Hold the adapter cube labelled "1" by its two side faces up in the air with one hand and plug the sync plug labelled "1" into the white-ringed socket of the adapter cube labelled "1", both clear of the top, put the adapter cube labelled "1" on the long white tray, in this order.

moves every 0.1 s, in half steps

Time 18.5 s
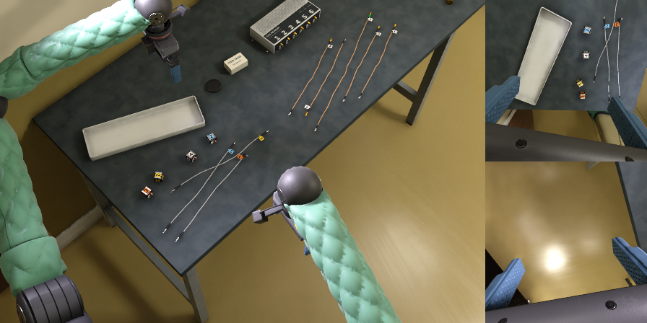C561 R518812381500600500447500585110e563776263 L439803496500600500553500415110e326793459

R500454496e501462512 L498454496e508450503
R500450496e499460512 L498450496e508448501
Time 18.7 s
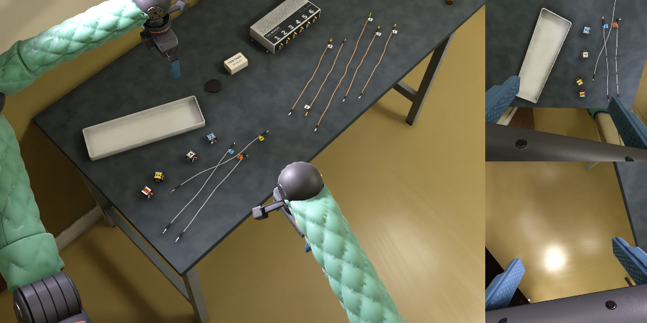C561 R518807381500600500447500585110e563771263 L438798496500600500553500415110e326789459

R498454496e499464512 L500454496e510452501
R498456496e499466512 L500454496e510454503
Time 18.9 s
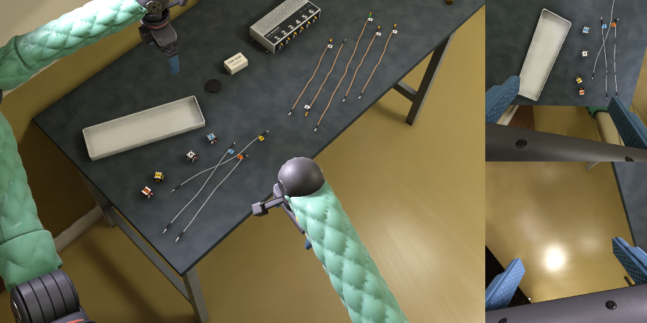C561 R518803380500600500447500585110e563767263 L439794496500600500553500415110e326784459

R500458496e501466512 L500458496e508454503
R500454496e501464512 L500454496e508450501
